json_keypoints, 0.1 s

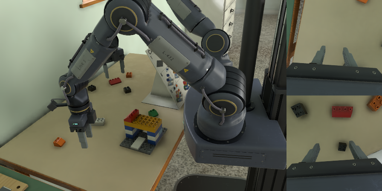R 545 -308 96, -3 3 -100, -70 -72 0, 80. L 503 198 81, 0 0 -100, 9 -100 0, 47. Base. Camera 141 846 639, 20 -85 -49, -98 -18 -7
{"right": {"points": [548.0, -311.5, 216.4, 579.8, -272.0, 96.6, 509.7, -343.8, 96.4]}, "left": {"points": [502.6, 197.8, 200.5, 505.8, 164.3, 80.5, 499.9, 231.5, 80.5]}, "base": [0.0, 0.0, 0.000]}

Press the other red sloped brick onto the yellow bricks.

{"right": {"points": [569.7, -359.1, 191.6, 605.9, -324.3, 71.6, 531.1, -391.2, 71.6]}, "left": {"points": [502.8, 197.9, 200.4, 505.9, 164.3, 80.4, 499.9, 231.5, 80.4]}, "base": [0.1, 0.1, 0.000]}
